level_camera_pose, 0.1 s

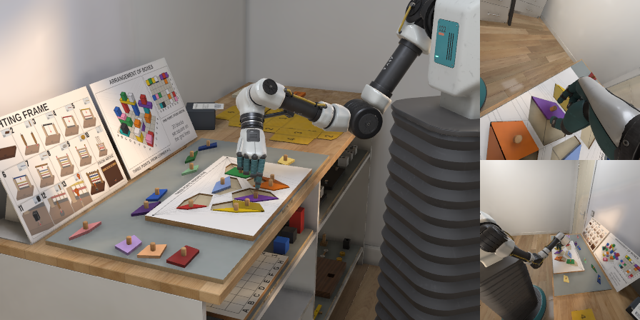R 47 632 1562, -2 100 -4, 1 -4 -100, 19, tips 15 23 124, 15 69 126, 7 44 69, -10 41 63, -22 41 57. Base. Camera 1567, 0 34 94, 100 0 0
R512658641498600496501496400019t500500500i500500500m500500500r500500500l500500500 B500500500

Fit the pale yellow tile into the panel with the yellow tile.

R515658651499600497504497400017t500502500m500500501r500500502l500500501
